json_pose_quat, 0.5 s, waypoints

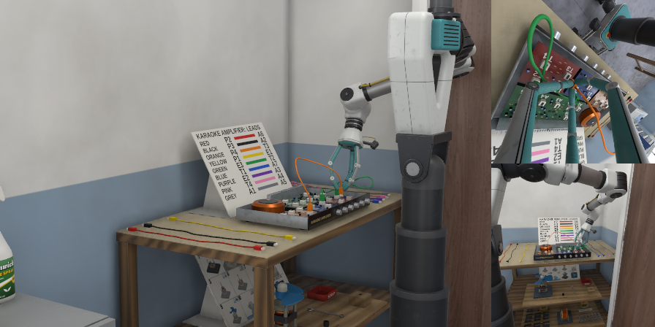R 444 -468 916, -4 45 -89, -11 89 45, 6, tips 0 -6 198, 10 5 199, -12 3 199. Base. Camera -606 1649 1345, 55 -82 -15, -83 -56 0
{"arm": {"position": [0.444, -0.468, 0.916], "rotation": [0.008, 0.056, -0.971, -0.230], "gripper": 0.006, "thumb": [0.000, -0.006, 0.198], "index": [0.010, 0.005, 0.199], "middle": [-0.012, 0.003, 0.199]}, "base": [0.000, 0.000, 0.000]}

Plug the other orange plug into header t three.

{"arm": {"position": [0.444, -0.468, 0.911], "rotation": [0.004, 0.053, -0.971, -0.235], "gripper": 0.000, "thumb": [0.000, 0.002, 0.194], "index": [-0.008, -0.005, 0.192], "middle": [0.006, -0.004, 0.192]}}
